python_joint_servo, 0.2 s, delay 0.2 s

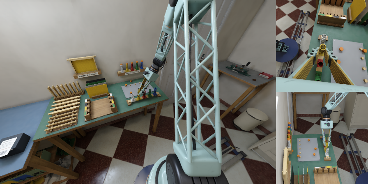R joints 22 38 111 37 50 -141, 693 -95 109, 0 50 -87, 100 1 0, 22. Torso joints 160. Camera 58 179 710, 70 -28 -66, -37 -93 0
arm.servo_j([0.378, 0.665, 1.941, 0.654, 0.865, -2.468])
arm.gripper.move(0.022)
torso.move(0.160)

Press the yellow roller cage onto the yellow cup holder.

arm.servo_j([0.379, 0.669, 1.943, 0.658, 0.861, -2.473])
arm.gripper.move(0.012)
